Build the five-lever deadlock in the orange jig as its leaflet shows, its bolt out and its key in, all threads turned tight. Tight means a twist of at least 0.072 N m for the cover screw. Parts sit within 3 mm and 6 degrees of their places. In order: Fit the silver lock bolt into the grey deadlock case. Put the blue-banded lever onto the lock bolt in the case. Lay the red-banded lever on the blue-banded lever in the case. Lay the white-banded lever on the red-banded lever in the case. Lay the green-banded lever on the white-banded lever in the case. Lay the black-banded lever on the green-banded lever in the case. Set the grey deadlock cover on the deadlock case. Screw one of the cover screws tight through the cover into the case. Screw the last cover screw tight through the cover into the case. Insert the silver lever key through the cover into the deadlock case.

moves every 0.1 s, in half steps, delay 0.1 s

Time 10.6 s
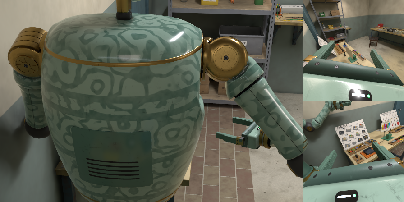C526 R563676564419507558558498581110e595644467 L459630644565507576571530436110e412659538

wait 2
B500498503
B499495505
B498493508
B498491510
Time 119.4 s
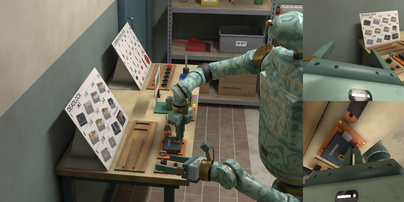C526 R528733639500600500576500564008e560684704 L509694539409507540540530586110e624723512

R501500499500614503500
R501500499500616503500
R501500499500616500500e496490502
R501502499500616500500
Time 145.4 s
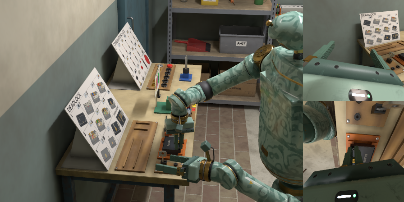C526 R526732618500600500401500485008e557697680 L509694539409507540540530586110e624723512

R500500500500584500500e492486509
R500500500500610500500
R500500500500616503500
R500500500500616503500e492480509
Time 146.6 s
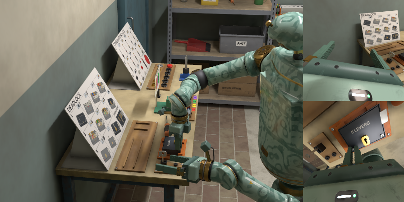C526 R526732618500600500550500586008e551684685 L509694539409507540540530586110e624723512

R500502503500616500500
R500502503501616501500
R500502503501616501500
R500502503500616500500
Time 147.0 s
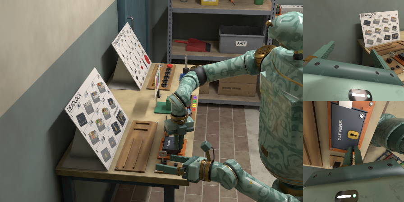C526 R526732618500600500598500518008e549680686 L509694539409507540540530586110e624723512

R500502503500616500500e497486503
R500502503501614501500
R500502503501616501500
R500502503501616501500
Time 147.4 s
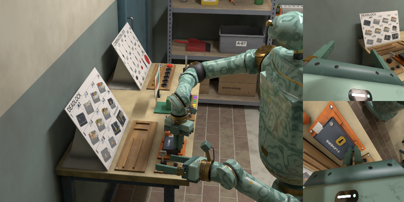C526 R526732618500600500578500437008e548676687 L509694539409507540540530586110e624723512

R500502503501616501500
R500502503501618501500
R500502503500618503500e497488503
R499502504500616503500
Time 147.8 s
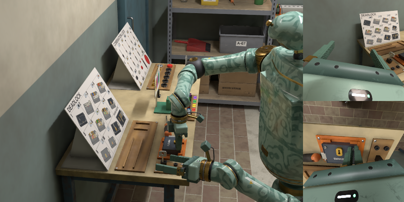C526 R526732618501600500503500400008e547671687 L509694539409507540540530586110e624723512

R499502504501612501500
R499502504500576500500
R499502504500532500500
R499502504501506501500
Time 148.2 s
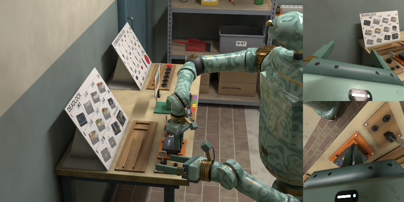C526 R526732618500600500434500425008e546668687 L509694539409507540540530586110e624723512

hold
hold
R500500500500500500500
hold
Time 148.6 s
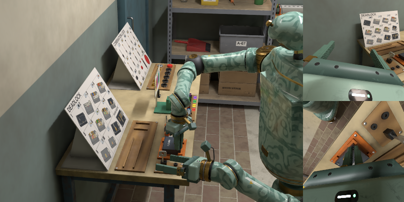C526 R526732618500600500431500428008e546668687 L509694539409507540540530586110e624723512

hold
hold
R500500503500498500510
R500500503500500500508
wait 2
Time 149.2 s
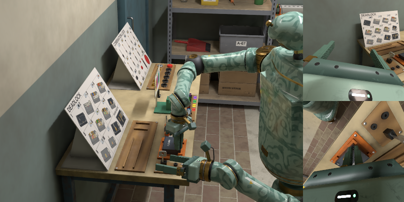C526 R526732618500600499431500428008e546668687 L509694539409507540540530586110e624723512

hold
hold
R501498499500498500500
R501498499501468501500
R501500501503422500500
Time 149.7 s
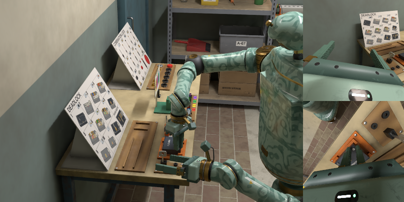C526 R526732618500600499431500427016e546668687 L509694539409507540540530586110e624723512

R501500501501394499500
R501498501499386499500
R501498501500384500500
R500498500501384499500
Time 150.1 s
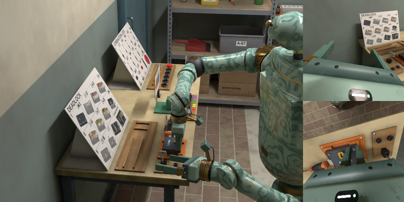C526 R526732618500600500493500400016e547671687 L509694539409507540540530586110e624723512

R500498500501384499500e506524497
R500500500501384499500
R500500500500386500500
R501500499500382500500
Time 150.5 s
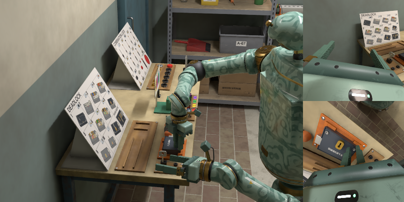C526 R526732618500600500571500429016e548675687 L509694539409507540540530586110e624723512

R503500500501384499500
R501498499501382499500
R500500500499384499500e508526497
R500500500499384499500
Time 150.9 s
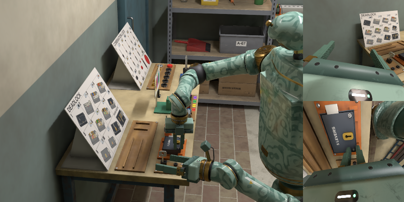C526 R526732618500600501600500509016e549679686 L509694539409507540540530586110e624723512

R501500501500384500500
R500498500500382500500
R501500499500382500500e510524493
R501500499500384500500
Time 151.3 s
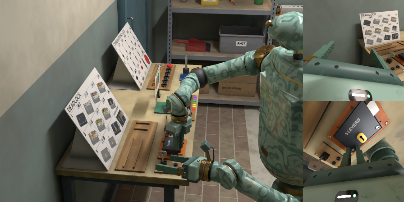C526 R526732618500600500557500582016e550684686 L509694539409507540540530586110e624723512

R500500500500384500500
R501500501500384500500e508522491
R501500501500384500500
R500498500500386500500
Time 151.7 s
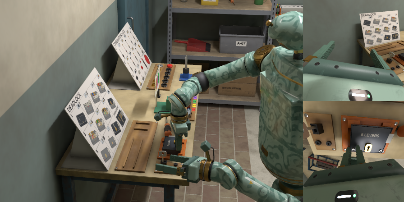C526 R526732618500600500475500597016e553689684 L509694539409507540540530586110e624723512

R501498499500384500500e510524487
R501500499500384500500
R501500499501384499500
R500498500501384499500e511524486
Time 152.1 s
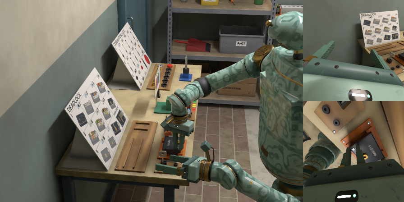C526 R526732618500600500410500544016e555694682 L509694539409507540540530586110e624723512

R500498500500412500500
R501500501500460500484
hold
hold
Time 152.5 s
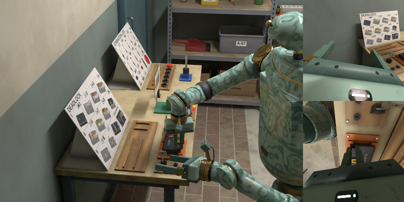C526 R526732618500600500401500485008e556697680 L509694539409507540540530586110e624723512

hold
hold
R501500501500530500500
R501500501499578501500
R501500501500608503500
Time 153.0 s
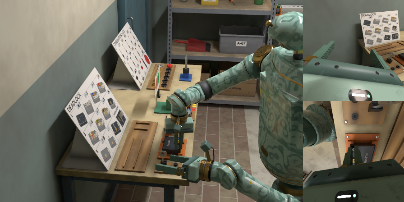C526 R526732618500600500400500500008e556696681 L509694539409507540540530586110e624723512

R501500501501618501500e489478509
R501500501500618500500
R501500501500616500500
R501502501500618500500
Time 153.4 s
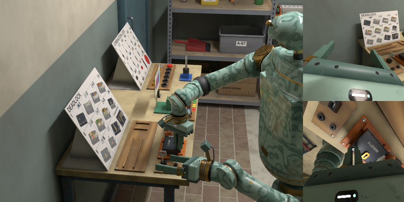C526 R526732618500600500435500576008e554692683 L509694539409507540540530586110e624723512

R501502501501614501500
R501502501501616501500e493484504
R501502501500618500500
R500502503500616500500
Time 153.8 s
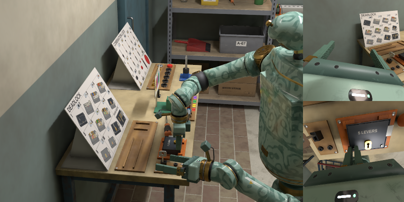C526 R526732618500600500516500599008e552687685 L509694539409507540540530586110e624723512

R500502503501616501500
R500502503501616501500
R500502503501616501500e494484503
R500502503501616501500
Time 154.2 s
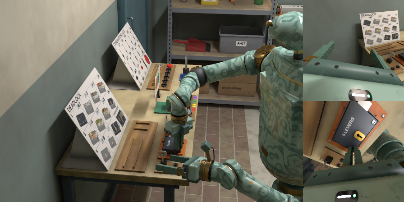C526 R526732618500600500585500552008e550682686 L509694539409507540540530586110e624723512

R500502503500616503500
R500502503499616501500
R500502503500618500500
R500502503500616500500e496486502
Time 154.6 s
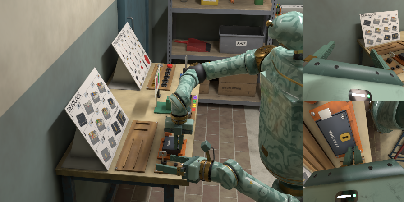C526 R526732618500600499595500469007e549678687 L509694539409507540540530586110e624723512

R500502503501616501500
R500502503501616501500
R500502503501616501500
R502502504501614501500
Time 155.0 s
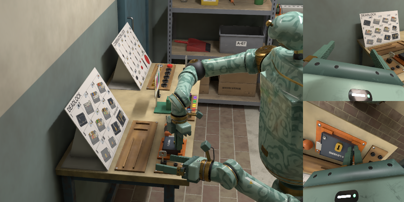C526 R526732618500600500538500407007e547674687 L509694539409507540540530586110e624723512

R502502504501616501500
R502502504501614501500e497486500
R499502504501616501500
R499502504501588501500
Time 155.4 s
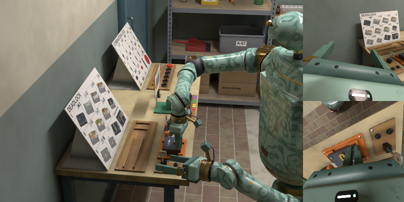C526 R526732618500600500455500411007e546670687 L509694539409507540540530586110e624723512

R499502504501540501500
hold
hold
R501500501500500500500
hold
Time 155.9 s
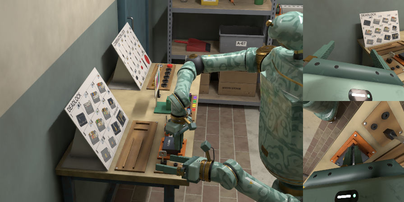C526 R526732618500600500431500427007e546668687 L509694539409507540540530586110e624723512

hold
hold
R501498501500500500500
hold
hold
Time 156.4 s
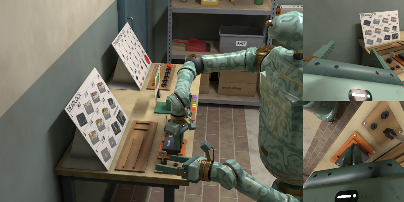C526 R526732618500600500430500428007e546668687 L509694539409507540540530586110e624723512

hold
R501498501500498500510
R501498501500498500509
hold
R500500500501464501500
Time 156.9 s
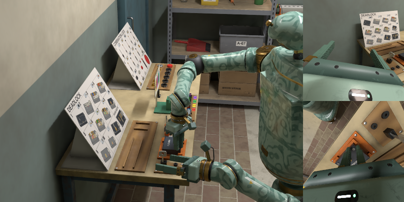C526 R526732618501600499431500428016e546668687 L509694539409507540540530586110e624723512

R500502500501416501500
R501500501501390499500
R501498501501386499500
R500498500501386499500
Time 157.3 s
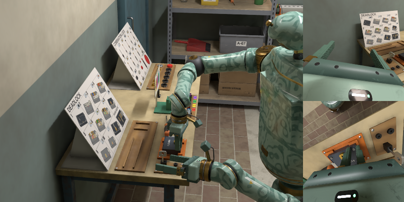C526 R526732618500600500475500403016e546670687 L509694539409507540540530586110e624723512

R500498500500384500500
R500498500499386499500e507526501
R501500501501384499500
R501500499501384499500
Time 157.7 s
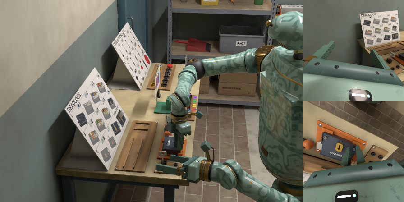C526 R526732618500600500557500418016e548674687 L509694539409507540540530586110e624723512

R501500499500384500500
R500500500500384500500
R500500500501384499500
R501500499501384499500e508524494
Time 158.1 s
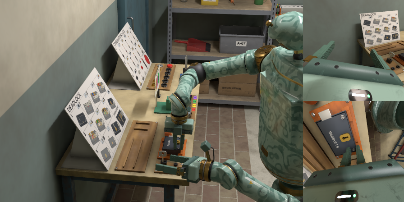C526 R526732618500600500599500490016e549678687 L509694539409507540540530586110e624723512

R500498500500384500500
R501500501500384500500
R501500501500384500500
R501500499501384499500e508524494
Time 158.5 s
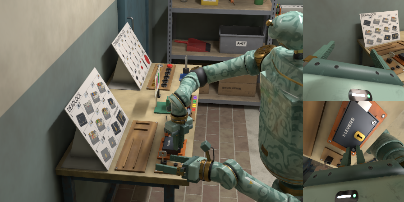C526 R526732618500600500572500569016e550683686 L509694539409507540540530586110e624723512

R501500499501384499500
R501500499500384500500
R500498500500384500500
R501498501501384499500e510524493
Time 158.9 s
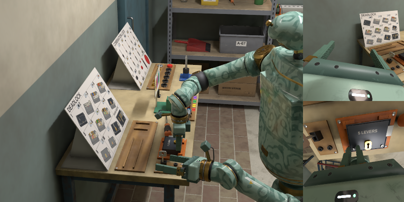C526 R526732618500600500494500600016e552687685 L509694539409507540540530586110e624723512

R500500500500384497500
R501500499499386499500
R500500500500384500500
R501500501500384500500e512524487
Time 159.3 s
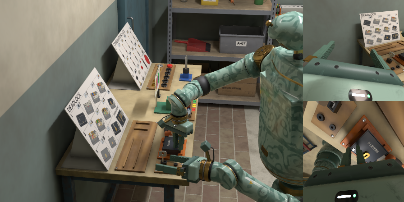C526 R526732618501600500420500560016e554692683 L509694539409507540540530586110e624723512

R501498499500386500500
R501498499500418500500
R500500500500462500484
hold
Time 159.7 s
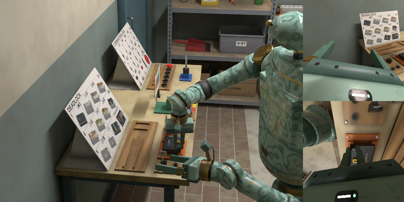C526 R526732618500600500401500488016e556696681 L509694539409507540540530586110e624723512

hold
hold
R501500501500502500500
R501500501500536500500
R501500501500582500500e492486506
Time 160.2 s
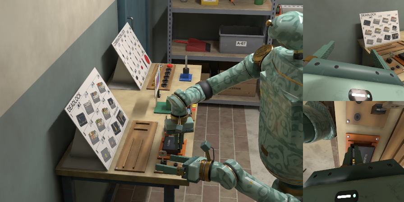C526 R526732618500600500401500484008e556696681 L509694539409507540540530586110e624723512

R501500501500610500500
R501500501501616501500
R501500501501616501500
R501500501500616500500e492482509
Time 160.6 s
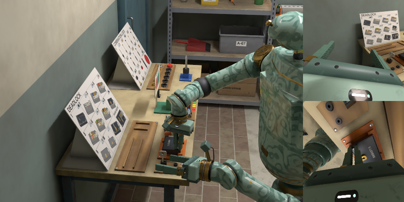C526 R526732618500600500415500553008e554692683 L509694539409507540540530586110e624723512

R501500501499616501500
R501500501501616501500
R501500501501616501500
R501500501500614500500e495484506
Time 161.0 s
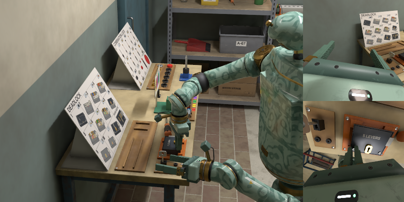C526 R526732618500600500486500599008e552687684 L509694539409507540540530586110e624723512

R501500501500616500500
R501502501501616501500
R501502501501616501500
R501502501500616500500
